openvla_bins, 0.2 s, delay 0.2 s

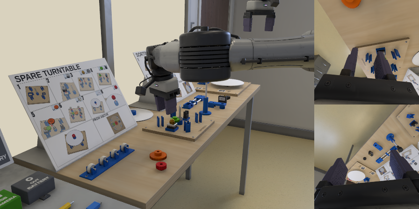R 404 -305 1159, 0 96 29, -93 11 -34, 94. L 31 11 954, 13 92 37, -58 -23 78, 38. Base. Camera 1217, -1 -96 -29

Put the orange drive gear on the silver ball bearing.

128 128 128 128 128 128 255 120 153 111 121 98 125 103 128 128 128
